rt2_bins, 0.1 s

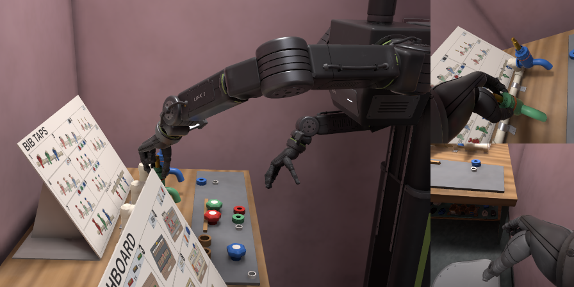R 207 -198 -25, -3 54 -84, 84 -44 -31, 81, tips 13 -10 103, 18 89 104, 3 90 105, -11 90 102, -24 88 86. L 597 40 123, -1 2 -100, -71 71 2, 27, tips 13 -19 104, 22 -59 106, 4 -59 105, -8 -34 48, -18 -35 43. Camera 573 1100 570, -10 -94 -33, -99 10 3

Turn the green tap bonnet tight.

0 128 128 128 128 128 128 0 128 128 128 128 128 128 128 128 128 128 128 128 128 128 128 128 128 128 129 129 92 216 128 128 128 128 128 128 128 128 128 128 128 128 128 128 128
